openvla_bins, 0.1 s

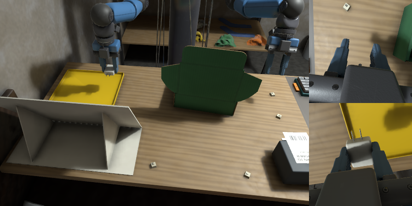R -179 -140 962, 0 71 70, -99 -10 10, 39. L 452 -121 894, -9 93 34, -98 -15 16, 40. Base. Camera 683, 0 -71 -70

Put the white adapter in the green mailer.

149 128 128 128 129 129 99 128 128 128 128 128 128 108 128 128 128
